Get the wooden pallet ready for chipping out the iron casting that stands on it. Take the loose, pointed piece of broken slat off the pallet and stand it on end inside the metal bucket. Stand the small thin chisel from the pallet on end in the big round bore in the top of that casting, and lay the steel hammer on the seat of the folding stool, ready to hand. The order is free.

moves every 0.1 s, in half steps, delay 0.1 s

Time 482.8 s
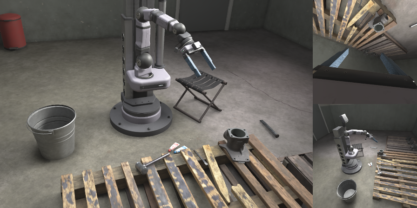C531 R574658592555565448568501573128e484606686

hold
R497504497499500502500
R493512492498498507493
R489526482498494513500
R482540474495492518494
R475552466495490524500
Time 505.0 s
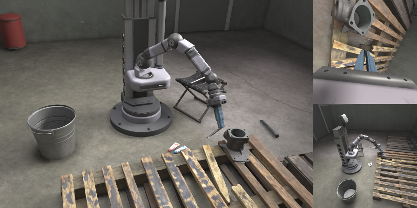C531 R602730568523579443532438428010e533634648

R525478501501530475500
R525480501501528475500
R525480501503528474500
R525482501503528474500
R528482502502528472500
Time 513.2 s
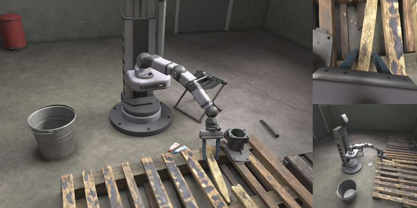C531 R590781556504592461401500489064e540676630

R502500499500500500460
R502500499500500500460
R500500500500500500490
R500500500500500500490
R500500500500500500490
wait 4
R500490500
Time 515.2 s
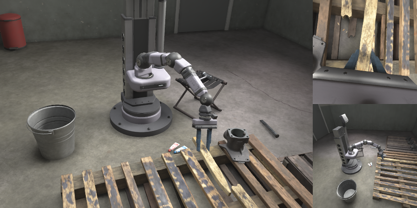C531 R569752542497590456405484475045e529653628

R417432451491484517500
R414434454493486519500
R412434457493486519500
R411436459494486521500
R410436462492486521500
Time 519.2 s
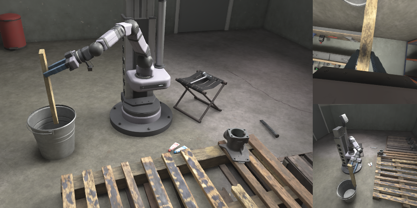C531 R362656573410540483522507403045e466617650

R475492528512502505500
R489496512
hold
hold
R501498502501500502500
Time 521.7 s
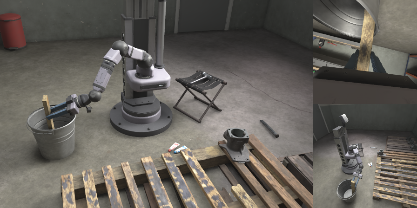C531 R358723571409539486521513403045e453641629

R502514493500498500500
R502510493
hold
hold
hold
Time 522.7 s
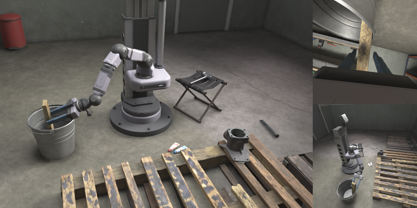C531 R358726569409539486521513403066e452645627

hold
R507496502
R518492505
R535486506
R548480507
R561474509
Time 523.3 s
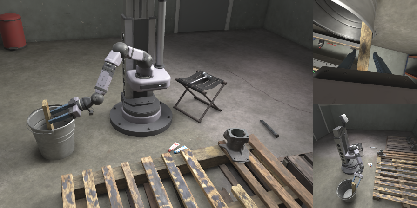C531 R364724570409539485521513403066e456641628

R568472511500500500500
R564472512
R555478511
R540484507
R524490503
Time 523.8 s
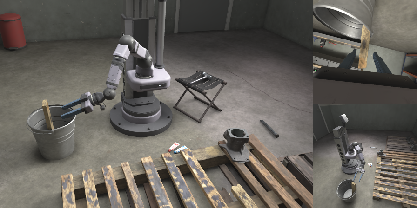C531 R380717573409539485521513403066e465632631

R511496503
hold
R500500500
hold
hold
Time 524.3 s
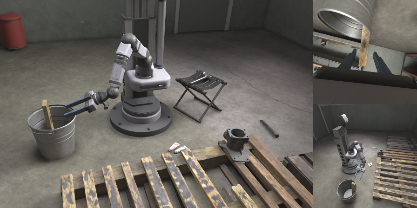C531 R382716573409539485521513403066e466631631

hold
hold
hold
hold
hold
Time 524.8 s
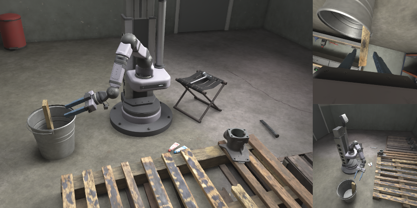C531 R382716573409539485521513403066e466631631

done
